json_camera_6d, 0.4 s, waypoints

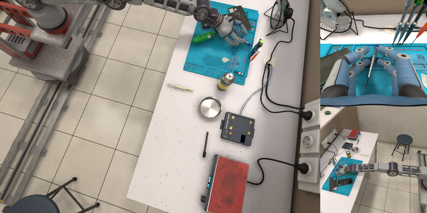R 399 -336 863, 86 35 37, -26 93 -26, 17, tips 18 -17 146, 18 16 146, -18 16 147, -18 -16 146. Base. Camera 773, -3 -29 -96
{"arm": {"position": [0.399, -0.336, 0.863], "rotation": [0.433, -0.125, -0.893, -0.264, 0.929, -0.259], "gripper": 0.017, "thumb": [0.018, -0.017, 0.146], "index": [0.018, 0.016, 0.146], "middle": [-0.018, 0.016, 0.147], "ring": [-0.018, -0.016, 0.146]}, "base": [0.000, 0.000, 0.000]}

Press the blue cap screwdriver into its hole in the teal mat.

{"arm": {"position": [0.399, -0.337, 0.865], "rotation": [0.427, -0.109, -0.898, -0.302, 0.918, -0.256], "gripper": 0.000, "thumb": [0.018, -0.005, 0.142], "index": [0.018, 0.000, 0.140], "middle": [-0.018, -0.001, 0.140], "ring": [-0.018, 0.001, 0.140]}, "base": [0.000, 0.000, 0.000]}
